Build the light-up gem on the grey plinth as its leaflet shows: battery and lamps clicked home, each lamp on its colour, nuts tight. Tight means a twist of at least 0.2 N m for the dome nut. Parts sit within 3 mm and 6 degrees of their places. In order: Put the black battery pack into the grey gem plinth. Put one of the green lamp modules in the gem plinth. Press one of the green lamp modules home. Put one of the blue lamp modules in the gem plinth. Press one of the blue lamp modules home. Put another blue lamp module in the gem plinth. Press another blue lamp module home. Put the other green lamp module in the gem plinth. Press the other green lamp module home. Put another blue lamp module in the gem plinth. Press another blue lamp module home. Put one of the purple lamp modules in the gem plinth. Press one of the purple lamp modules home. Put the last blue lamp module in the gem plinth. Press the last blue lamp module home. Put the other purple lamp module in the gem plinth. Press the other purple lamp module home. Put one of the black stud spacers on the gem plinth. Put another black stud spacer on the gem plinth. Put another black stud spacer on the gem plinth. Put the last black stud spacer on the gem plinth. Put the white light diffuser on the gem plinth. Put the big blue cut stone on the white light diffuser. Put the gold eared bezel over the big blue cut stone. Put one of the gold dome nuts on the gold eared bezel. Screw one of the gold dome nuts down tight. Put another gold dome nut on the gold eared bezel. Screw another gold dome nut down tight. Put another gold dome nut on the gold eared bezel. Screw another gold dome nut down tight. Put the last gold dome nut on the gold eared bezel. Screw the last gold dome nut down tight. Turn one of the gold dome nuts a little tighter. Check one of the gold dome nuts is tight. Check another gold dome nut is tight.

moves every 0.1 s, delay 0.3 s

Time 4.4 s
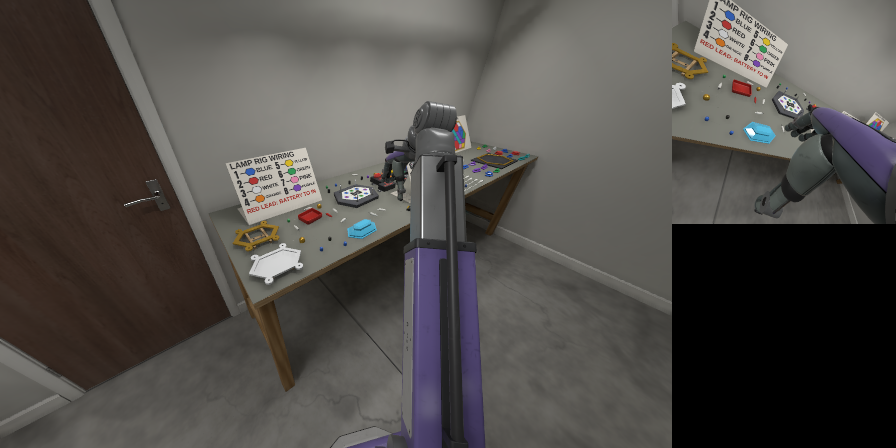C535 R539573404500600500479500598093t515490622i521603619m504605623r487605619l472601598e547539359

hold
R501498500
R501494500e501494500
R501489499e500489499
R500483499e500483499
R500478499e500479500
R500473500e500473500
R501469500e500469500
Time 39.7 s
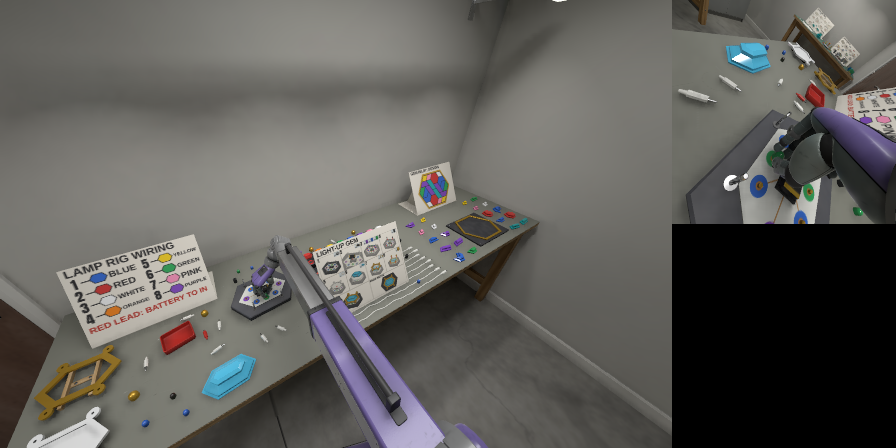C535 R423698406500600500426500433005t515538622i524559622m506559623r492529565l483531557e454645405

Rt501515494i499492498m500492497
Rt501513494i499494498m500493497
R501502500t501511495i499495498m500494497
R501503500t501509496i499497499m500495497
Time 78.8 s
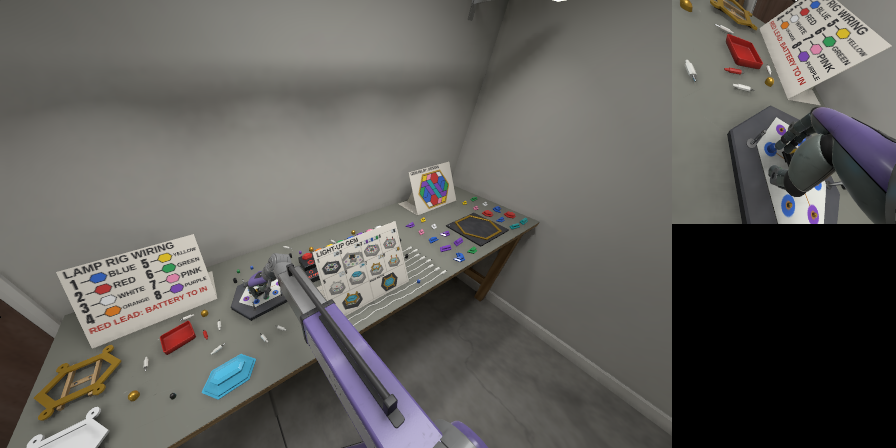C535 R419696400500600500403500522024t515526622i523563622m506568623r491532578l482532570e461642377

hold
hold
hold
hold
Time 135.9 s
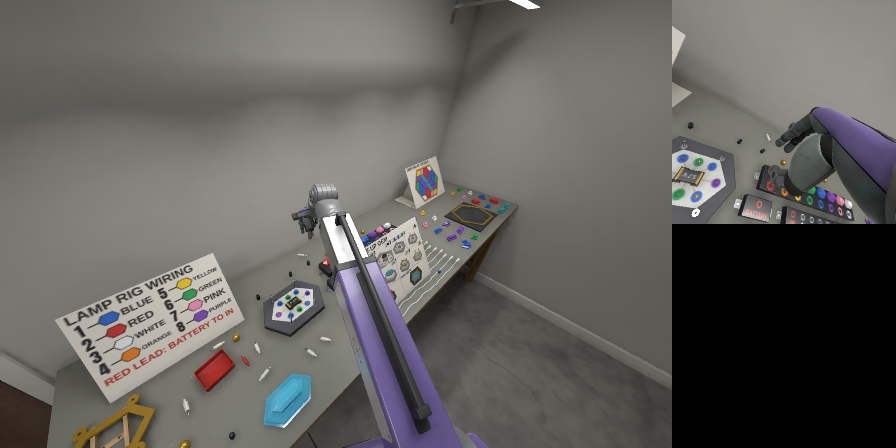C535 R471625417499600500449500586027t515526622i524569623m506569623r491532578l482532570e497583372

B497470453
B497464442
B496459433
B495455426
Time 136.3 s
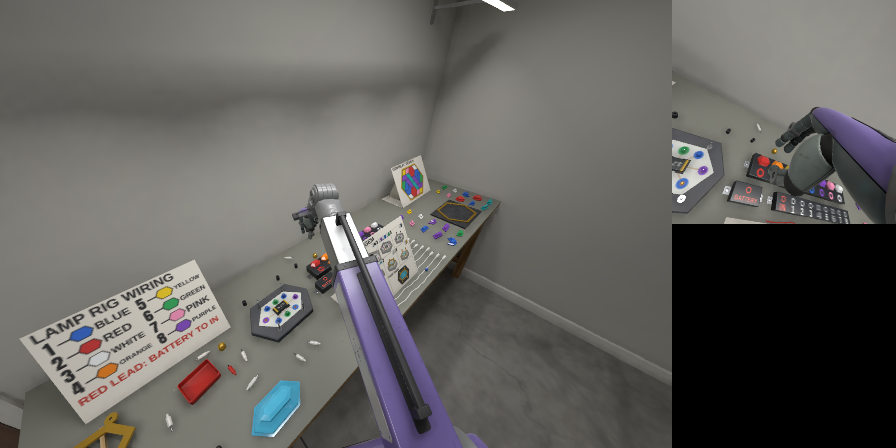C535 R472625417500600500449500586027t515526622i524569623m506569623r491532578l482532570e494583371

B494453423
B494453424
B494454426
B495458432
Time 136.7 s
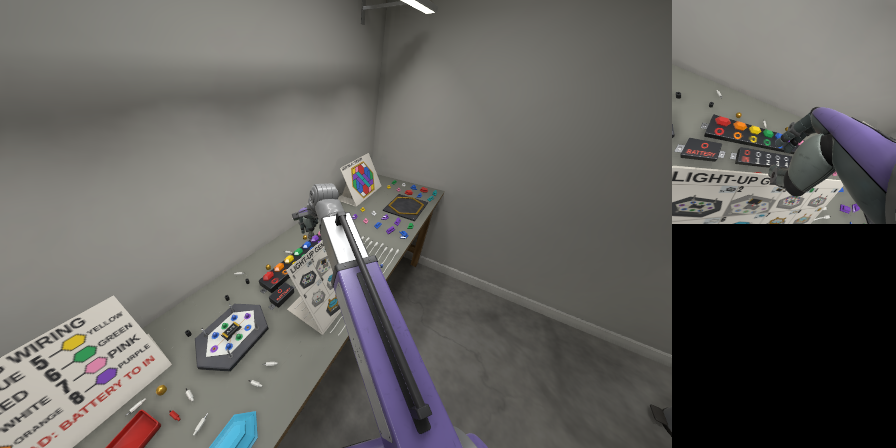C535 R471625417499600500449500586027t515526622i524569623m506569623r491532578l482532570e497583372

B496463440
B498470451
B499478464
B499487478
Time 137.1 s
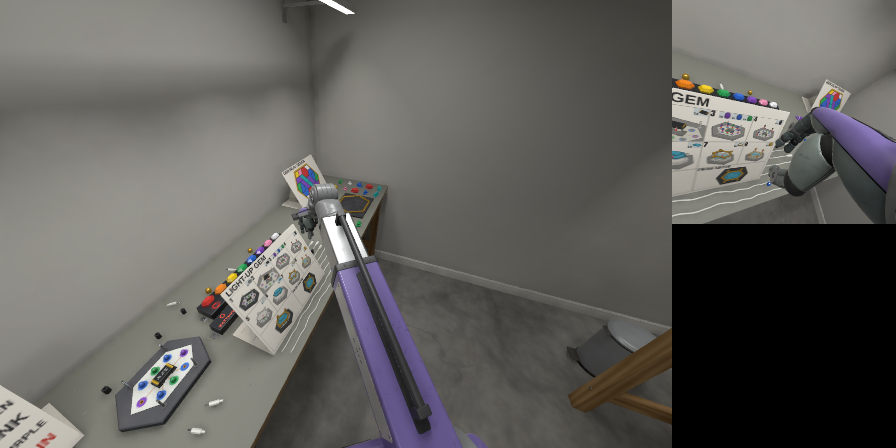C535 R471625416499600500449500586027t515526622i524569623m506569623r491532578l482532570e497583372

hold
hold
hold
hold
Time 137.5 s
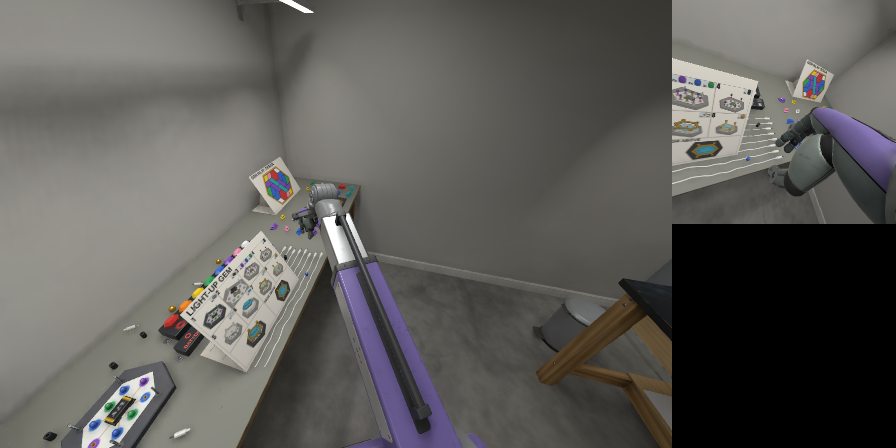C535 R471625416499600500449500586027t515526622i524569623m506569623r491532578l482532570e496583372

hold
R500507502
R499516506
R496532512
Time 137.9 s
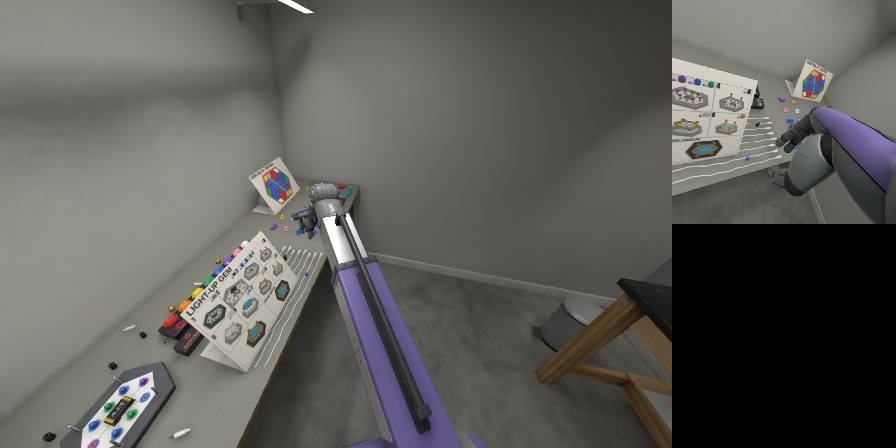C535 R471625417499600500449500586027t515526622i524569623m506569623r491532578l482532570e497583372

R495543516
R493553519
R493555520
R493556521
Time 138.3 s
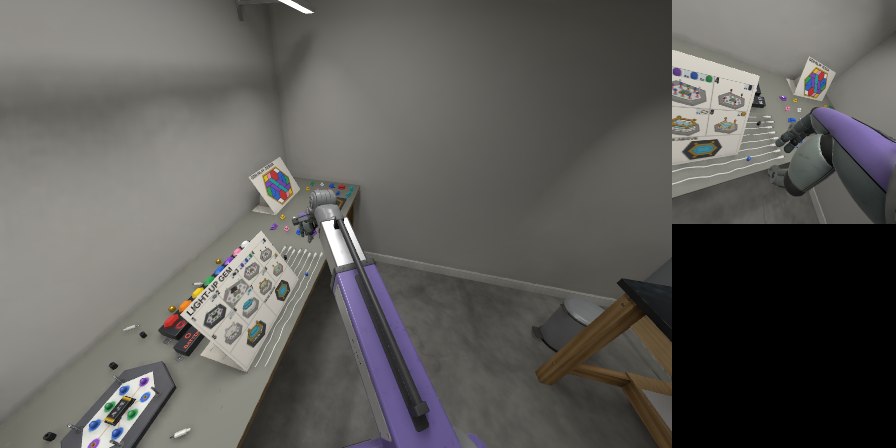C535 R470634420499600500449500586027t515526622i524569623m506569623r491532578l482532570e496588374

R493556521501501500500
R493556521
R492557520
R493556520
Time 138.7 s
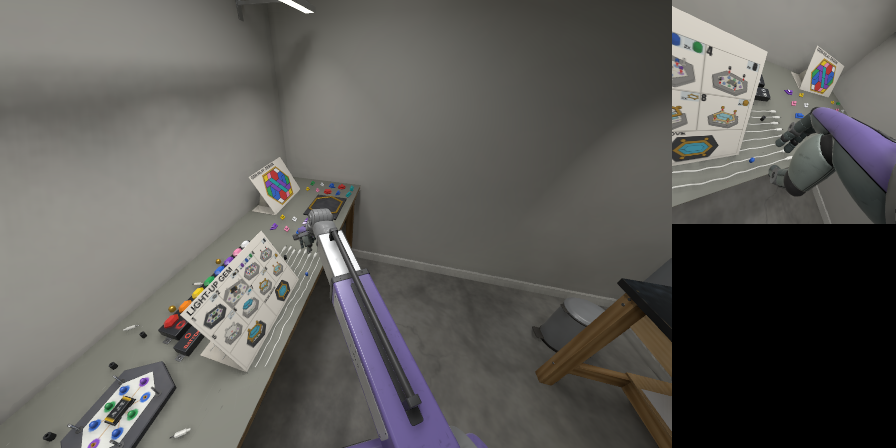C535 R467655428499600499449500586027t515526622i524569623m506569623r491532578l482532570e493606381

R493556520
R493555520
R494552517
R496541512
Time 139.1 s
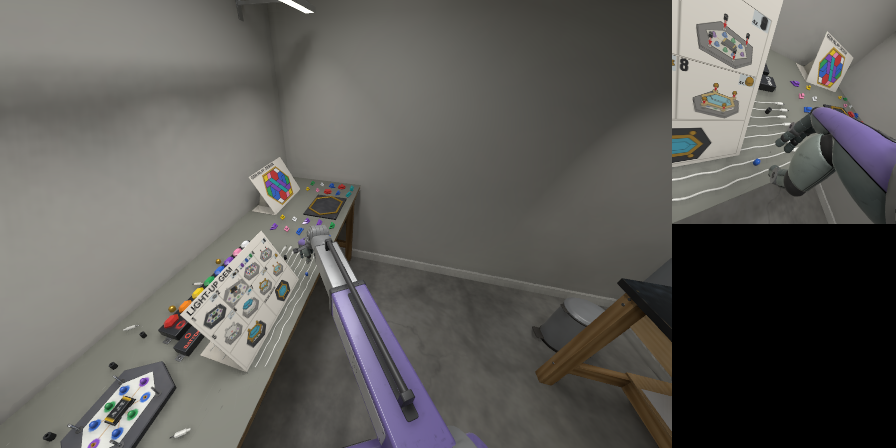C535 R464675435500600500450500587027t515526622i524569623m506569623r491532578l482532570e490624389

R498528506
R500513502
hold
hold
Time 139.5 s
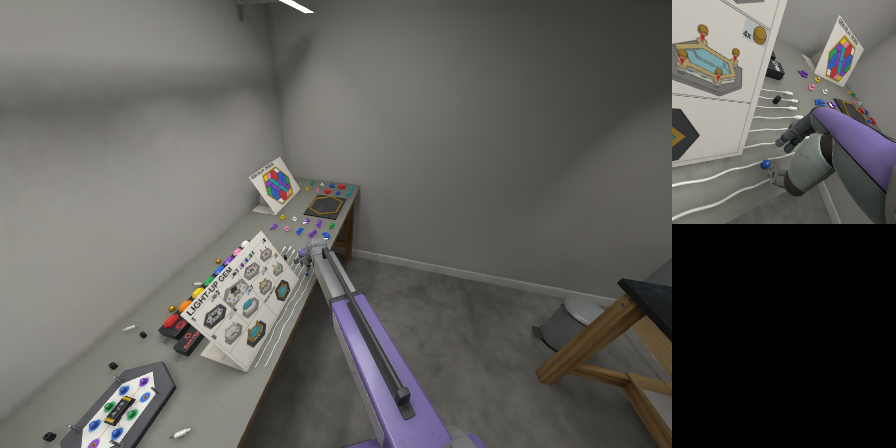C535 R461696442500600500450500587027t515526622i524569623m506569623r491532578l482532570e487641396

hold
R501499499500500499500
hold
hold
hold
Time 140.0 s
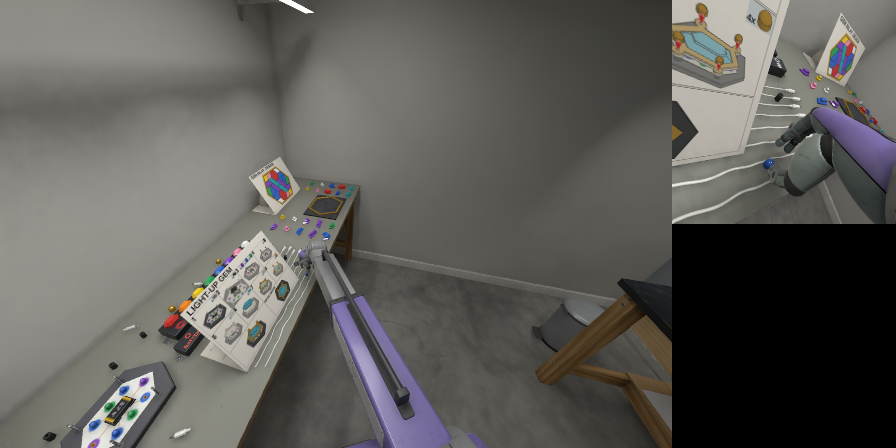C535 R461698442499600500450500587027t515526622i524569623m506569623r491532578l482532570e487645396

hold
hold
hold
R502498500
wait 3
R502503499
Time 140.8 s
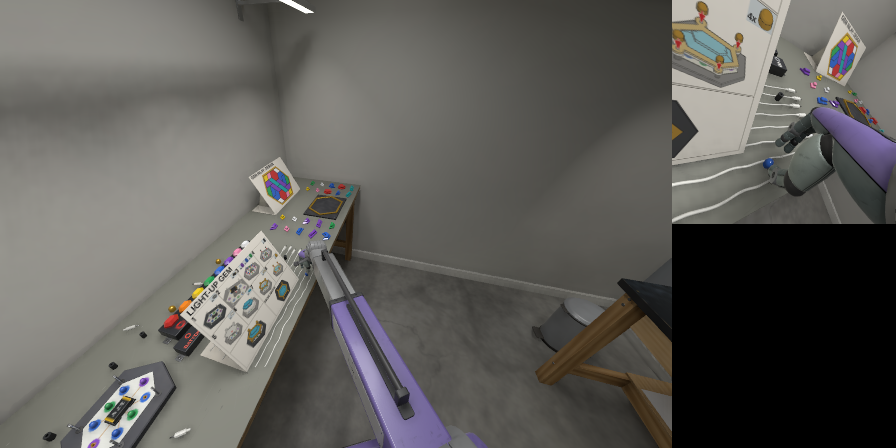C535 R461698442500600500450500587027t515526622i524569623m506569623r491532578l482532570e487645397

R502508499500500501500
R502514499
R502517499
R501516499
R501511499
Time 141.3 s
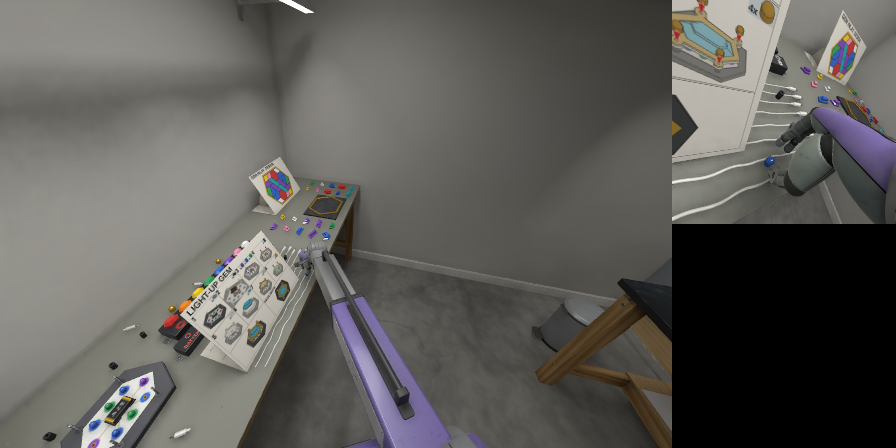C535 R462701442500600500450500587027t515526622i524569623m506569623r491532578l482532570e487646397

R501505500
hold
hold
hold
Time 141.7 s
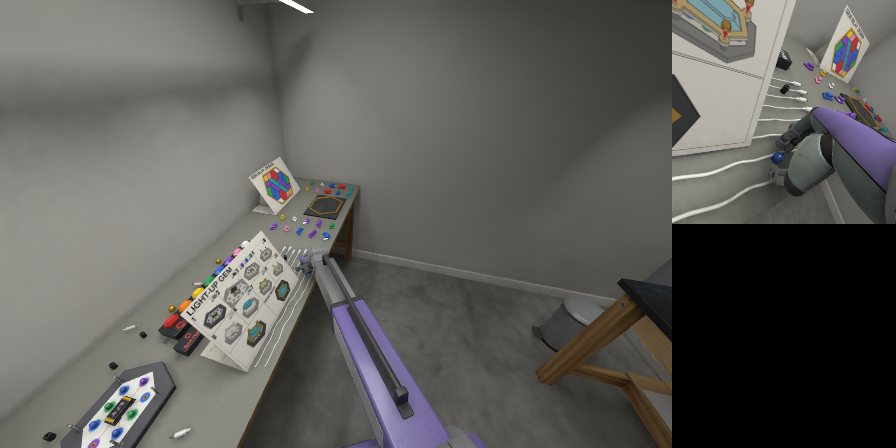C535 R462706442500600500450500587027t515526622i524569623m506569623r491532578l482532570e487651397

Rt500502500i500495500m500498500
Rt500505500i500492499m500495500
Rt500505500i500492499m500495500
Rt500505500i500494499m500495500
Rt500504500m500495500
Rt500504500i500497499m500495500
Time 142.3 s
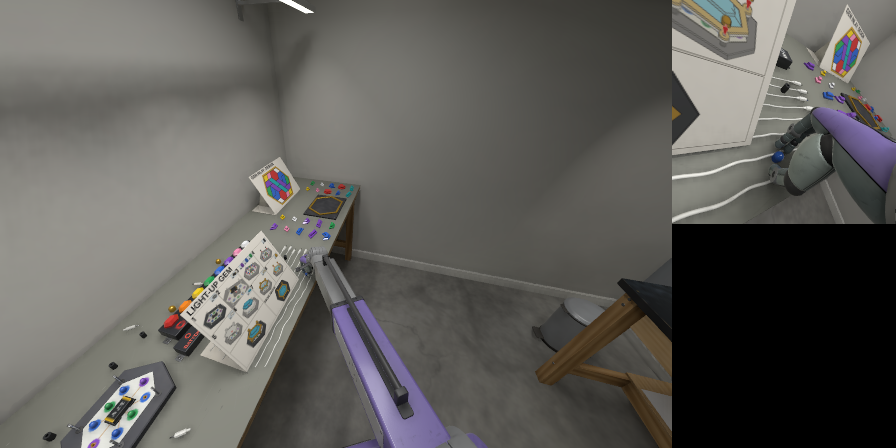C535 R462707442500600500450500587023t515528622i524564623m506567623r491532578l482532570e488652397

Rt500504500m500495500
Rt500504500m500496500
Rt500499500i500501501
Ri500502501m500500499
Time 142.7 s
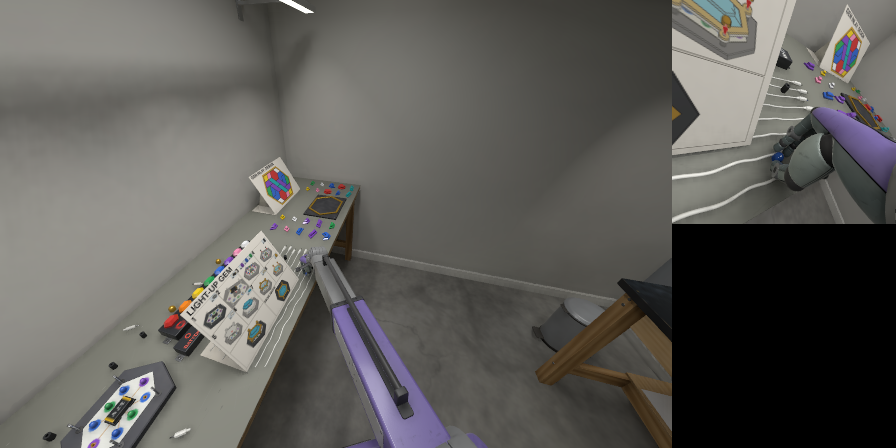C535 R462707442500600500450500587011t515534622i524558622m506561623r491532578l482532570e488652397

hold
Ri500498500
Rt500505499i499498500m500497500r500500499
Rt501510497i499496499m500495499r500499496l501500498
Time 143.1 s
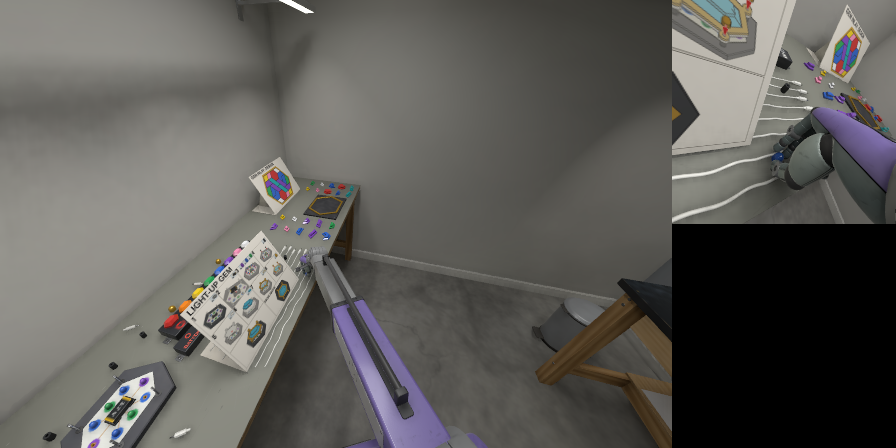C535 R462707442500600500450500587009t515534622i524558622m506558623r491532578l482532570e488652397

Rt501514496i499495499m499493498l501499496
Rt501512496r500499496l502499496
R501498499i499494498m499493497r500499496l502499496
R500492498t500511496m500493497r500499496l502500496
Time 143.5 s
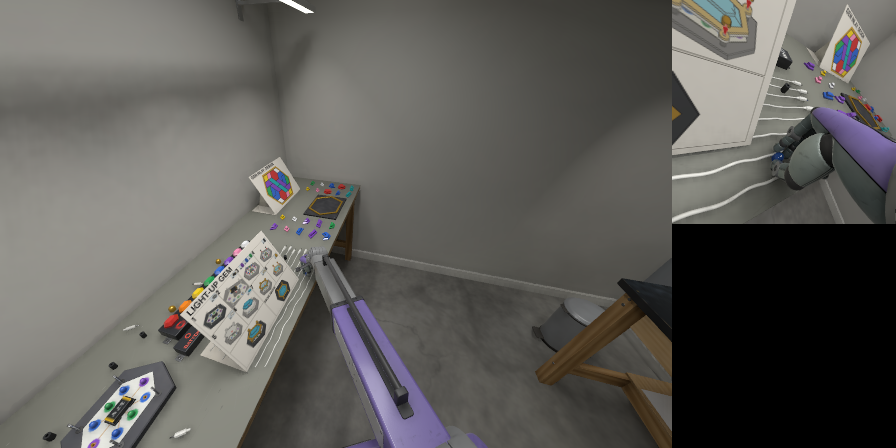C535 R462707442500600500450500587008t515535622i524558622m506558623r491531578l482532570e488652397

R499484497r500499496l501499496
R496469493r500499496l501499496
R493455488500501500500r500499496l500499496
R489447482
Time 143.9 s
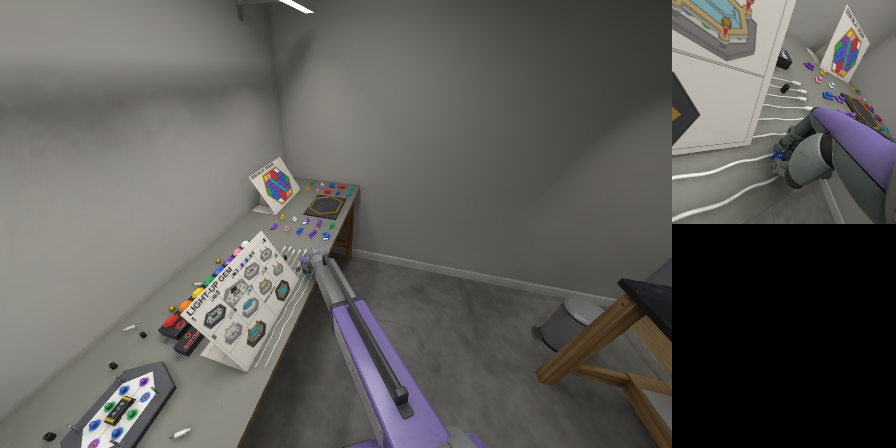C535 R462706442500600500450500587005t516537622i524557622m506556622r492530573l484531564e488651397

R486444479r500499496
R483445476
R480446475r500500496l500501499
R478448473500501500500
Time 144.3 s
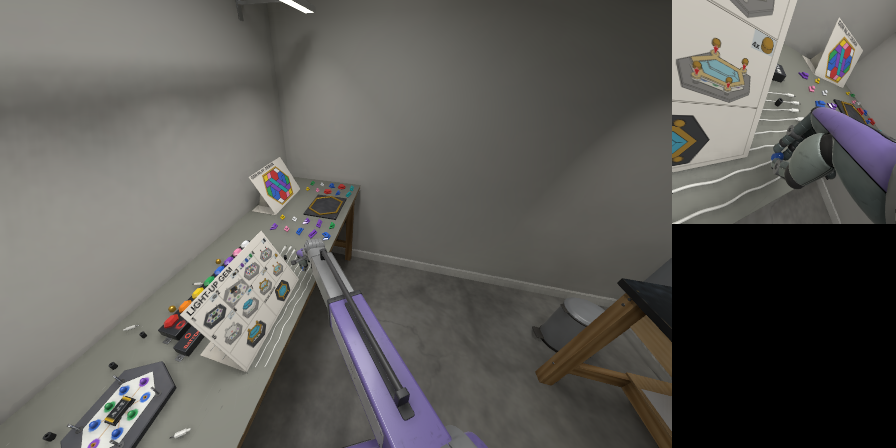C535 R459691438500600500451500587005t515536622i524557621m506556622r492529569l484530559e485638393

R475450472
R471453470r500500497
R469456470
R467458469
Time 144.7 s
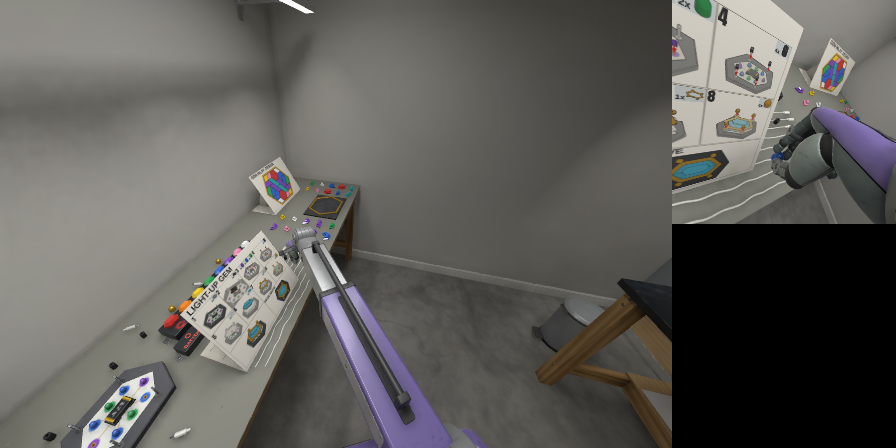C535 R451671429500600500451500587005t515536622i524557621m506556622r492529566l483531557e479621384

R465460468
R463462467
R462464467
R460467466
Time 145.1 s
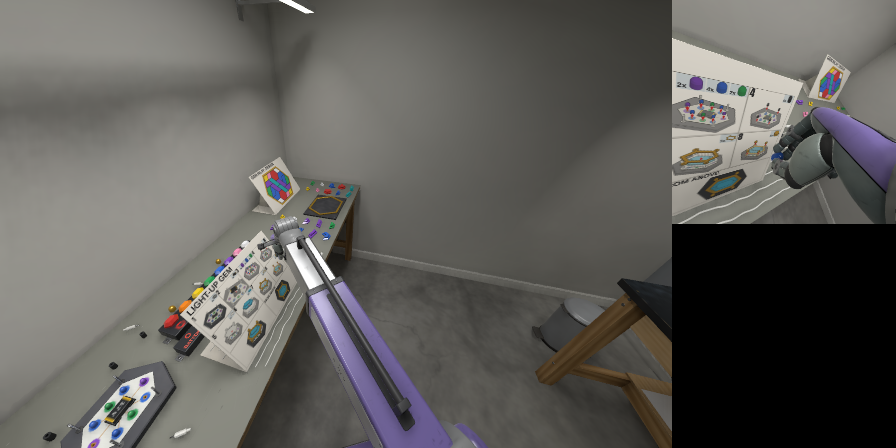C535 R439654418500600500452500588005t515536622i524557621m506556622r492529565l483531557e469607373

R459470466
R457474465
R456477464
R455483463
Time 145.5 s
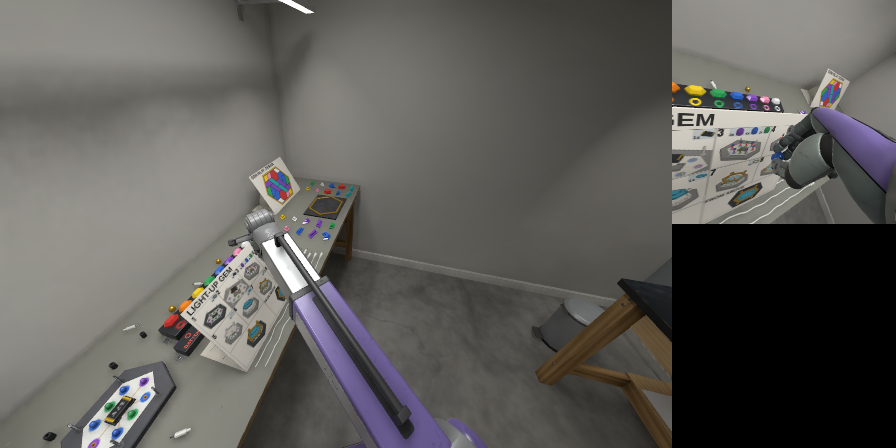C535 R427642407500600500452500588005t515536622i524557621m506556622r492529565l483531557e457595363

R454488462
R455496461
R455503460
R457510460
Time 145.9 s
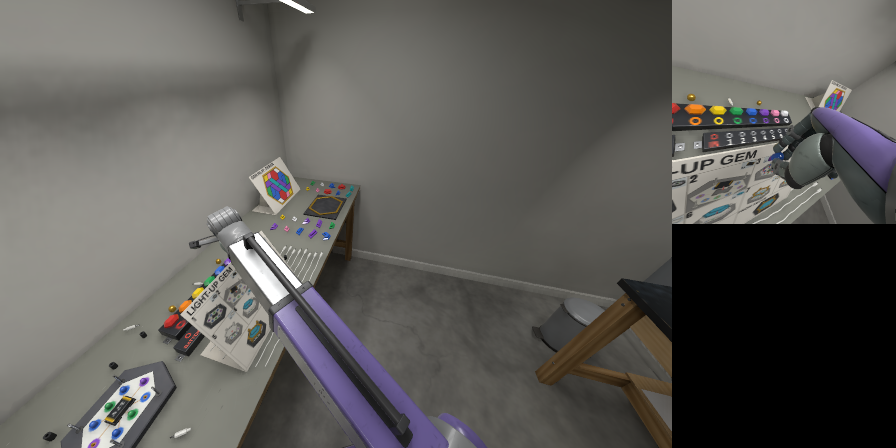C535 R407631392500600500452500588005t515536622i524557621m506556622r492529565l483531557e442588352

R458516459
R462522459
R465527459
R469531459
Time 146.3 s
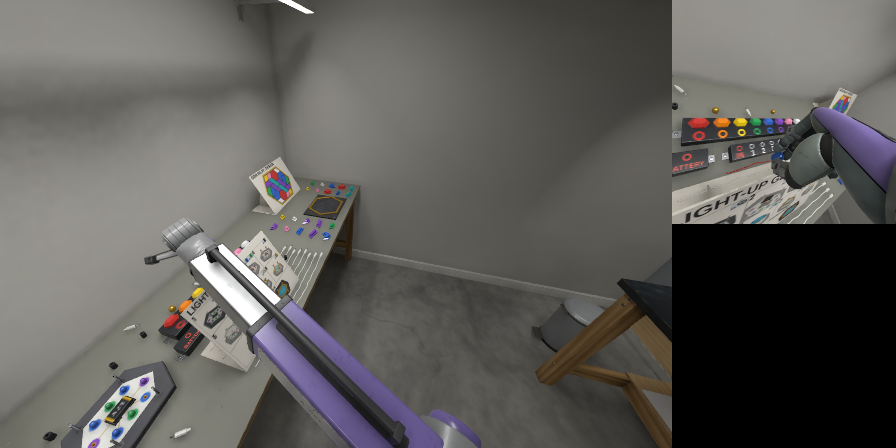C535 R390632377500600500452500588005t515536622i524557621m506556622r492529565l483531557e426588340

R472534459
R475536459
R477539459
R480540460500499501500
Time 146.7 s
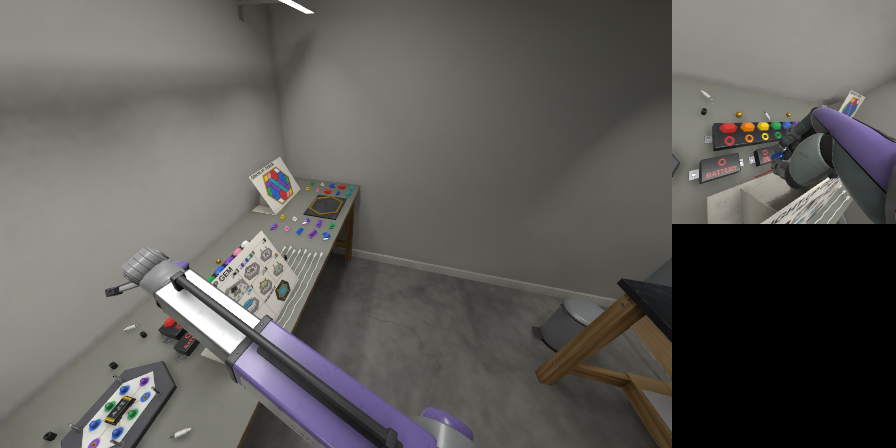C535 R375643361500600500452500588005t515536622i524557621m506556622r492529565l483531557e414597327

R482541459
R484542459
R484543459
R485543460
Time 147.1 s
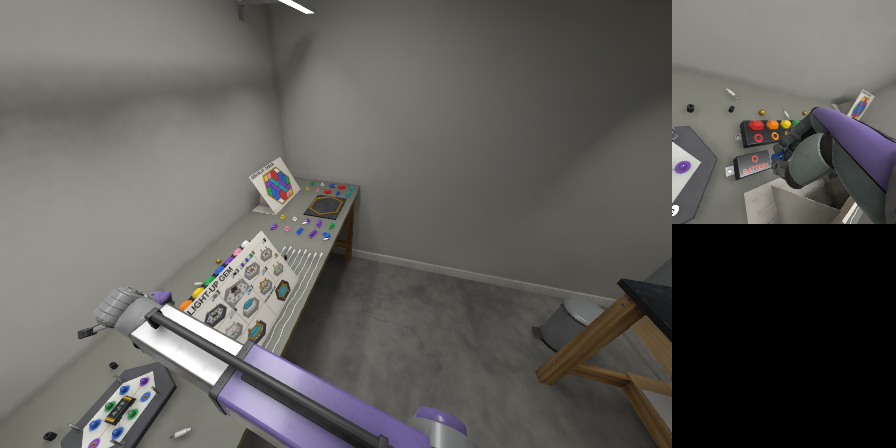C535 R367655347500600501452500588005t515536622i524557621m506556622r492529565l483531557e406610313

R486543461
R488543463499499500500
R489543466
R492534476
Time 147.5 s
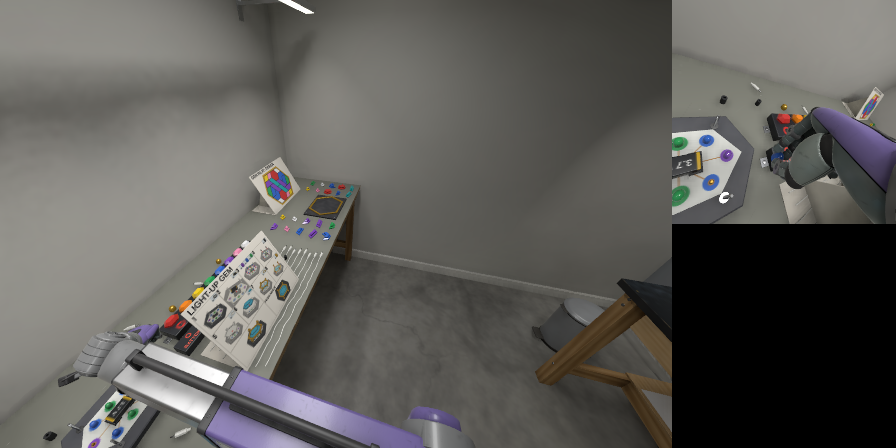C535 R359674330500600501451499587005t515536622i524557621m506556622r492529565l483531557e401624300

R496524485
R499512493
hold
hold
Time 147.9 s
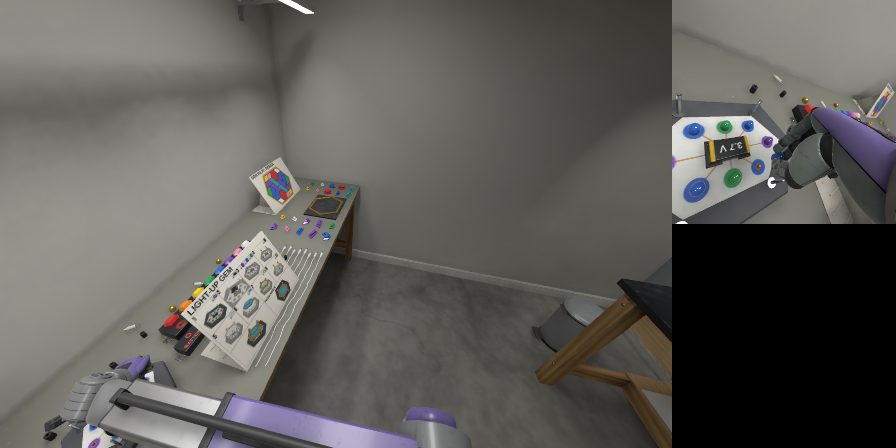C535 R355691317500600500450500587005t515536622i524557621m506556622r492529565l483531557e397638290

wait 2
R501499501
R501499502
Rt499512496
R500499501
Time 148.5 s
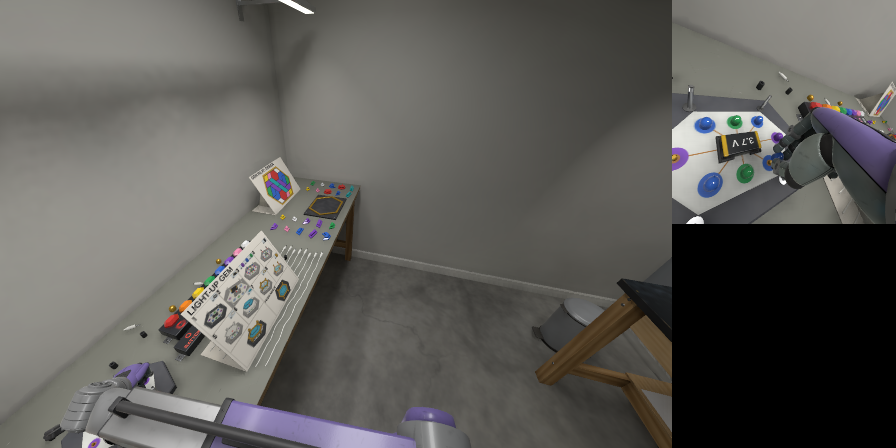C535 R354694315500600500450500587005t515536622i524557621m506556622r492529565l483531557e396641288

hold
hold
hold
hold
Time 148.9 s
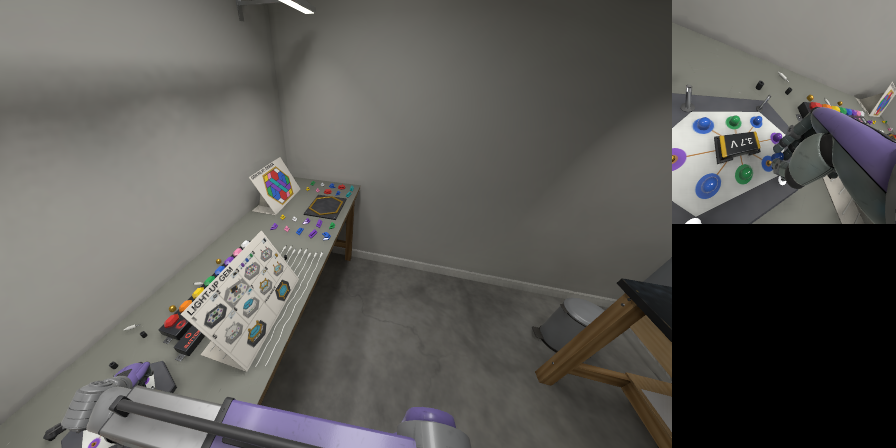C535 R354694316500600500450500587005t515537622i524557621m506556622r492529565l483531557e396641289

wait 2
R502504500
R503508500
R503510500
R503508500
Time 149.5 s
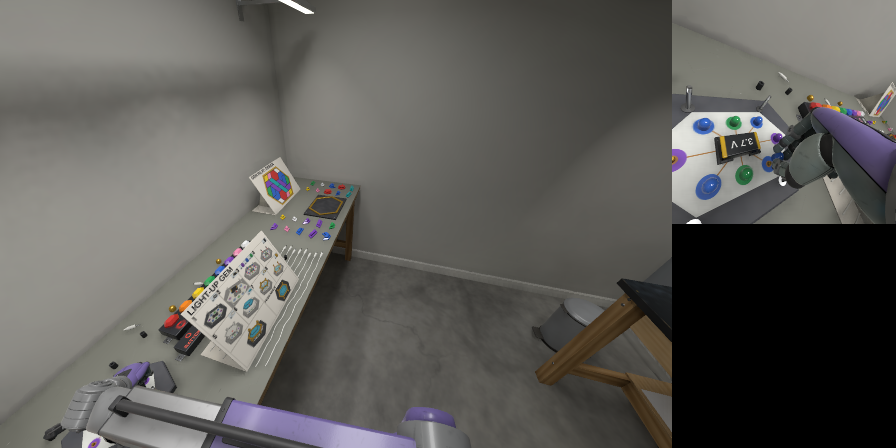C535 R354694316500600500450500587004t514537622i524557621m506556623r492529565l483531557e396641289

R502506500
R501504500
hold
hold
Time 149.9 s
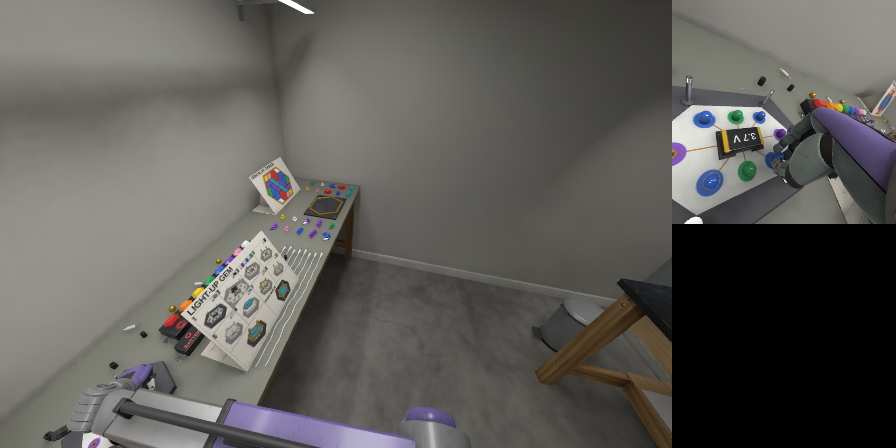C535 R355698315500600500450500587004t514537622i524557621m506556623r492529565l483531557e397644289

hold
Rt502517492i498493498m500490495
R501501500t503521490i498491497m499488494
R501503500i498490497
R501504500
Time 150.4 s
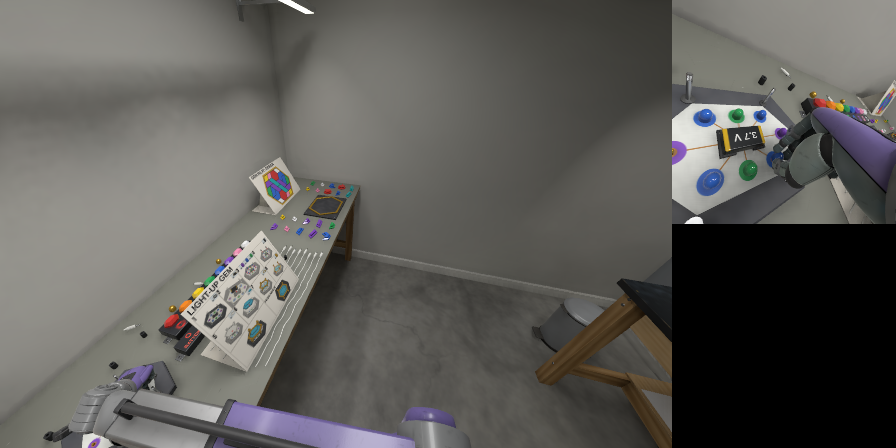C535 R355698316500600500450500587004t514537622i524557621m506556623r492529565l483531557e397645289

R501506501t502517493m500490495
R501507501t502514494i498493498m501492496
R501507501t501511496i498495498m501494497
Rt501509497i498496499m500496498
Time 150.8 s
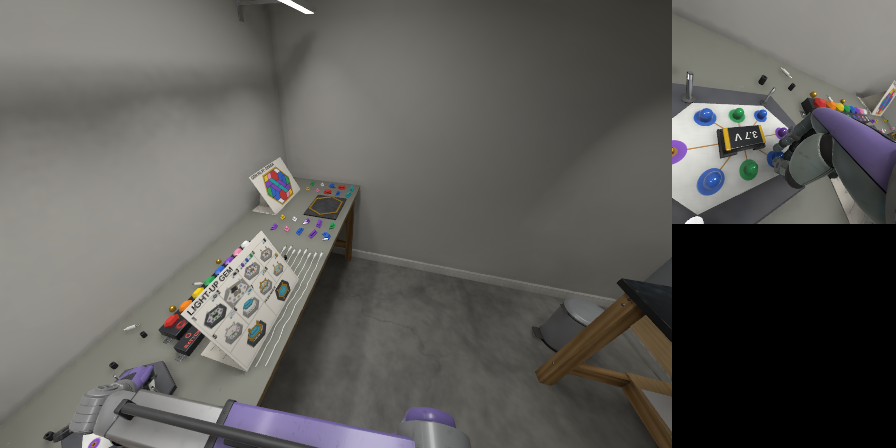C535 R354699316500600500450500587002t515539621i524557622m505554622r492529565l483531557e396645289

R501503500t500508497i498496499m500497499
R501500500t500512496i498493498m500496498
R501499500t501516494i498491497m500493497
R501499500
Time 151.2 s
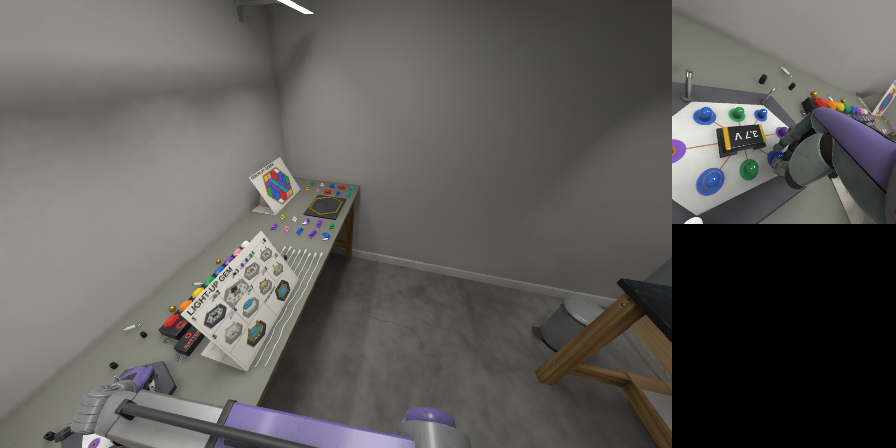C535 R354700316499600500450499587003t515537621i524557622m506554621r492529565l483531557e396646289

R501499500t501515494
hold
Rt501518493i498490497m500491496
Rt502520491i498489496m499490495
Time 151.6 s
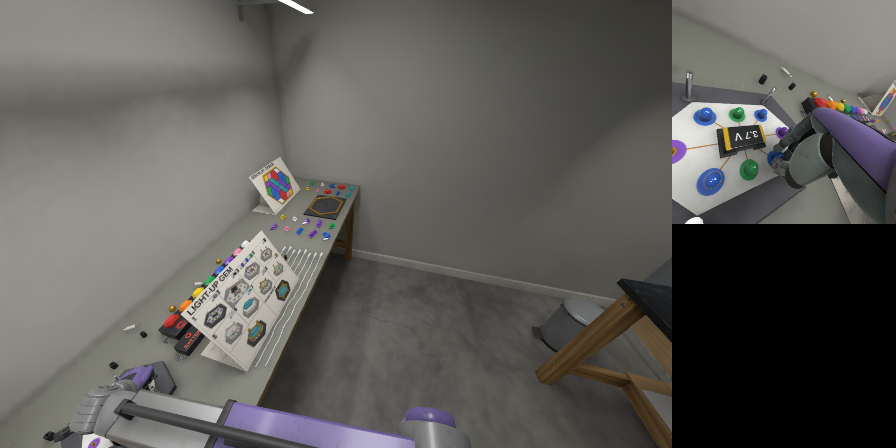C535 R355699316500600500450500587003t515538621i524557622m506554622r492529565l483531557e397645289

Ri498488496m499490495
R501499500500501500500t501510496i499494498m500495497r500500499
Rt500499500i500501500m501501500r500500501l501500500
Rr499500500l500500499
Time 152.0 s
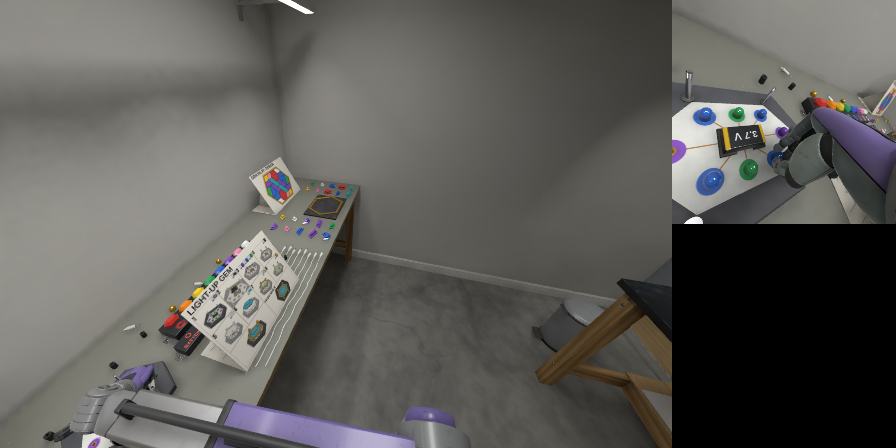C535 R355699316500600500450500587003t515538621i524557622m506555622r492529565l483531557e397645289

Rt500499500i499501500m500501500r500500499l499500500
R500496500i499501500m500501500r500500499l500500501
R500489500500499500500t500499500m500502500l500500501
R504485497t500495500i500505501m500506500r500500501
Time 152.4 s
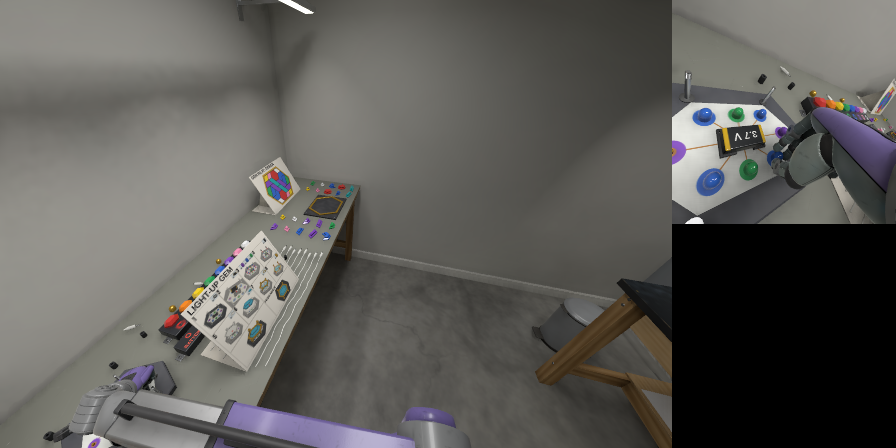C535 R355699316500600500451500587006t515536622i525558622m506555622r492528565l483531556e397645289

R512485492t500491500i500509501m500511500r500501505l500499505
R515493490m500510501r500501506l500501509
R511502493m500507501l500501507
R506509497r500501503l500501504
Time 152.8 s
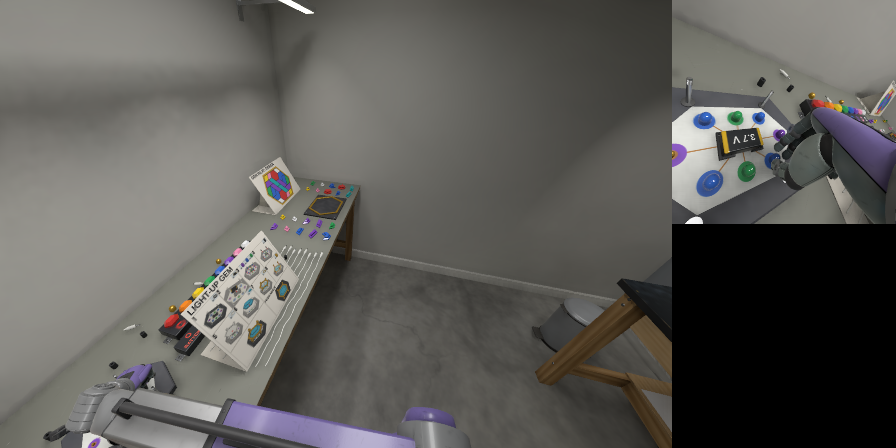C535 R355696315500600500450500587009t515535622i524560622m506558622r492528565l482531557e397642288

R503512498r499501503l500500505
R503511498r499501503l500500505
R503513497r499501503
R502513498r500501503l500501502
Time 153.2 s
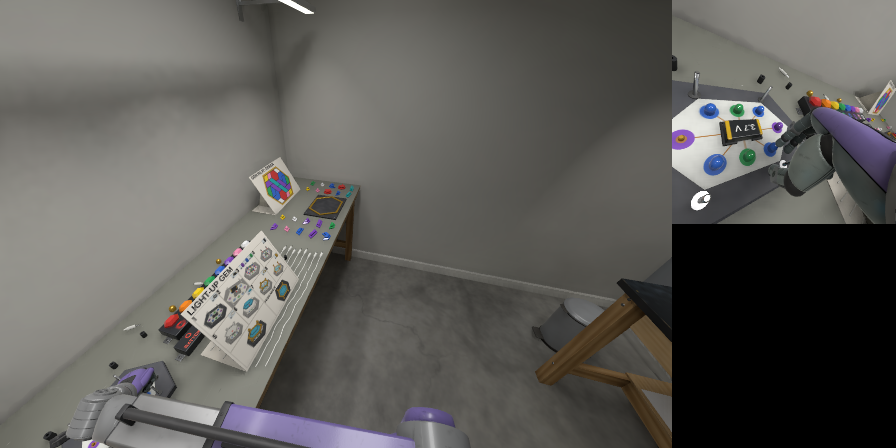C535 R359695313500600500450500587026t515527622i524568623m506568623r492529571l482531564e401642286

R501511500i500496500l501501502
R500510500r500500502
R499510498i499495499r500500501l500501502
R500510496i499495499
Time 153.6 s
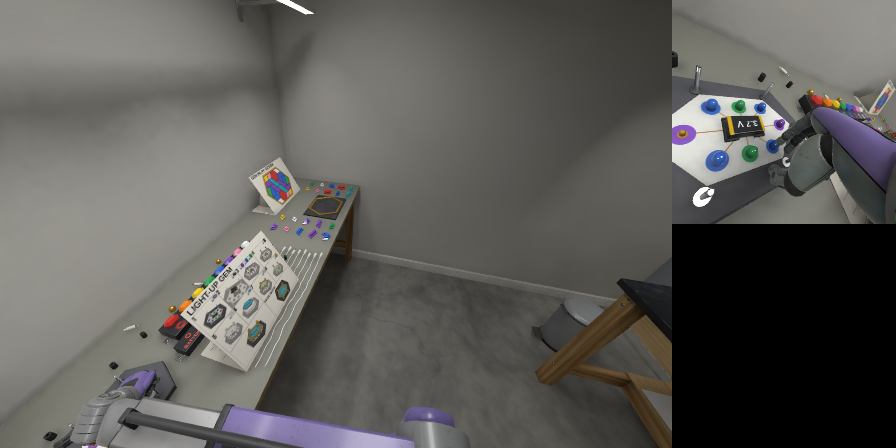C535 R359698312498600501450498587028t515527622i524572623m506568623r491531576l482531568e401644285

R503510496
R504510498i500493499
R504510500i500492499
R503510501i500490499
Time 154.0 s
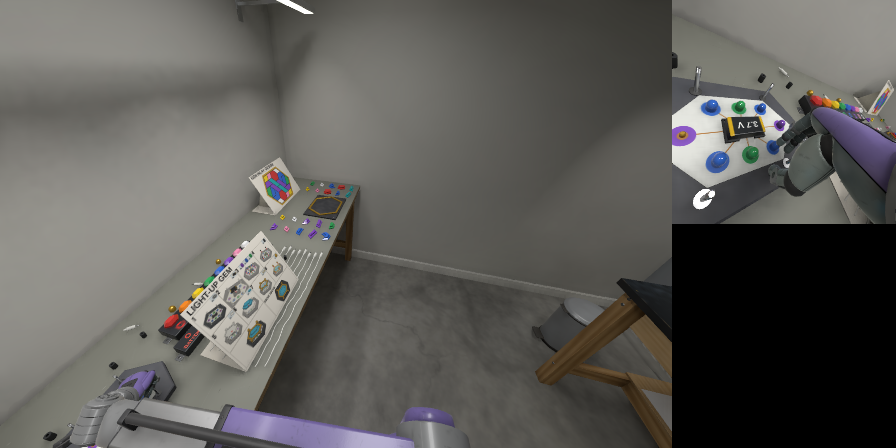C535 R358698312498600502451497587028t515527622i523571623m506568623r491531578l482532570e400645285

R501510500i500490499
R500508500i499489499
R500504500i499489499
R500501500
